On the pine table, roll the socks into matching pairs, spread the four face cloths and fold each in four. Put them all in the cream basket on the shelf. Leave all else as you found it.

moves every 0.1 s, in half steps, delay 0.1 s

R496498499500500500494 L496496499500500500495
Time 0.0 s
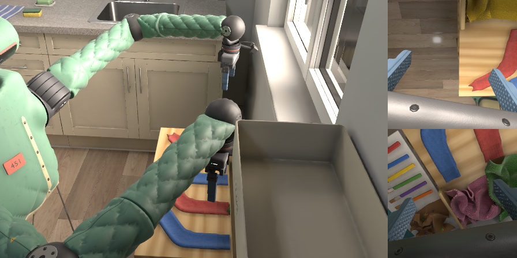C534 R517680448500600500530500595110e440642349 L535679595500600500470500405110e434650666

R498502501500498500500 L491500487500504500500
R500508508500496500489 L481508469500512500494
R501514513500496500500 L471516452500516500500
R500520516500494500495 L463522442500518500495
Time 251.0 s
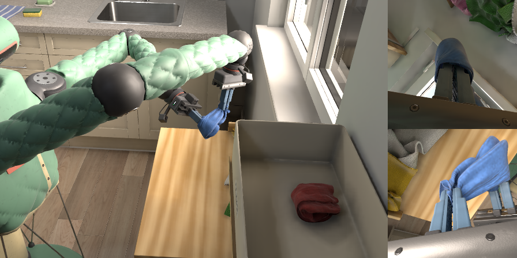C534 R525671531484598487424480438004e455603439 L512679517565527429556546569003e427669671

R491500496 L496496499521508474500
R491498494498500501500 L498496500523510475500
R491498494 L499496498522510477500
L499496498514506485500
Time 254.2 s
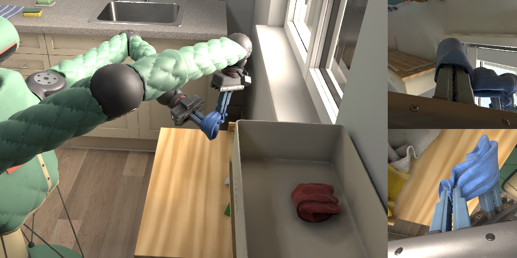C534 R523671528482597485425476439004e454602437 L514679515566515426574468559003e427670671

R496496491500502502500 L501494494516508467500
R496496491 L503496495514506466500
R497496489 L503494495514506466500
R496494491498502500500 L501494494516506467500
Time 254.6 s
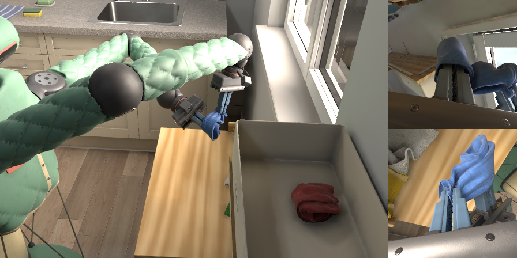C534 R523671526481597485424476439004e454602436 L515678515565507424566445551003e428670670

R494494490 L499494494516504467500
R492496492500502500500 L499494496516504467500
R494496490500504500500 L499494496516504469500
R494496490500504500500 L499494494518504469500
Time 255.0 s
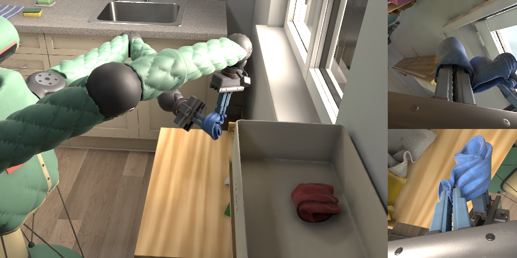C534 R522671525481597485423476441004e453601434 L516678514563501423553426542003e428671670

R492496490500504500500 L499494494518504467500
R492498490500504500500 L499494494516504467500
R492498490500504500500 L499494496516504469500
R494496492500504500500 L497494495515504471500
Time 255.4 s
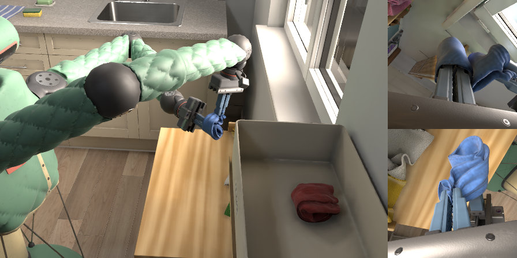C534 R521671523480597486421476443004e453600433 L516678513561497421537413532003e429671670

R493496494 L497494495511502482500
L497494495504500493500
hold
hold
hold
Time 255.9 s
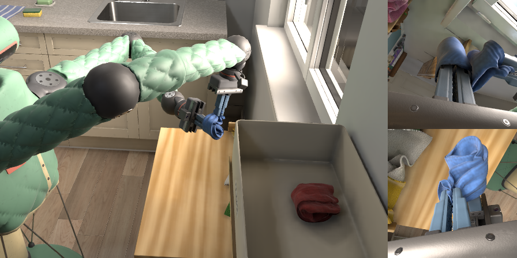C534 R521671522480597486421476444004e453599431 L516677513560495420528408526003e429672670

hold
Re509516514 Le504494499
L497494497
hold
hold
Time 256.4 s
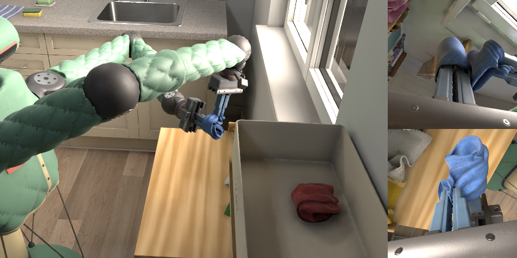C534 R521671522480597486421476444004e453599431 L516677513560495420528408526003e429671670

hold
R503496495 L499494498
R509496490500502500514
R512496493
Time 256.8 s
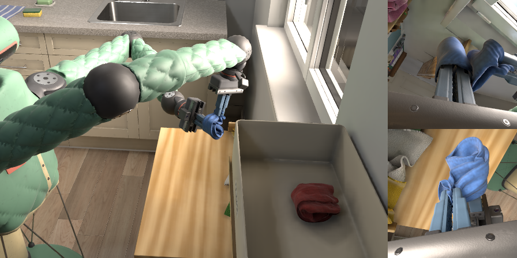C534 R522671522480597486421476444004e453600431 L516677513560495420528408526003e429671670

R513494499500500500530
R513492507
R510488509500500500506 L496496499500500500500
R505480505 L497496497495500505500
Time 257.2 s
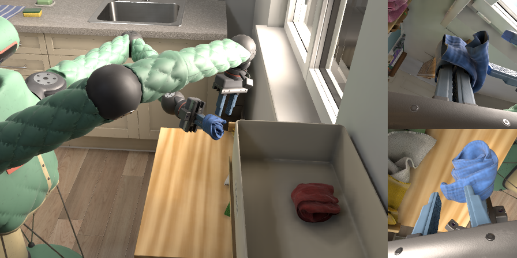C534 R525670522480597486420476445041e453601433 L516677513560495420528408526003e429671670

R501474502500500500505 L497494495491502512500
R500468500 L497494495487502518500
R499468498500500500507 L499494498487500518500
R499472498 L499496496487500518500
